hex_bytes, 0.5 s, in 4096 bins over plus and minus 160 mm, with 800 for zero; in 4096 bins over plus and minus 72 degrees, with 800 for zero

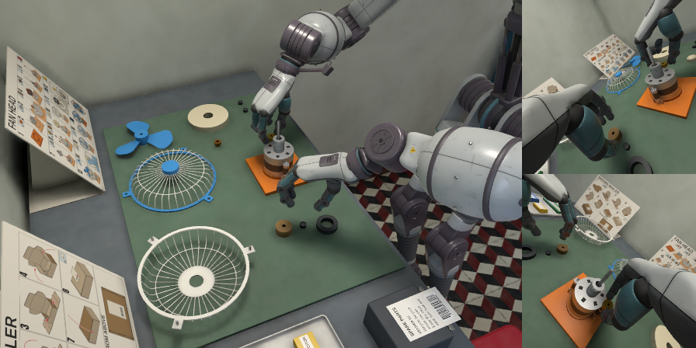R 13 736 954, 0 100 1, -77 0 -64, 10, tips 21 36 153, 23 80 155, 9 54 89. L 87 741 710, -21 98 4, 96 21 -17, 44, tips 21 -26 153, 34 -90 154, 9 -90 154. Base. Camera 844, -1 68 73, 100 2 0

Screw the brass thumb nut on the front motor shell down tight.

8008007FB7FB8059FFFFF8168F57BA8277157AC8007F87D5800800800800800800A1F800800800800800800800800800800800800
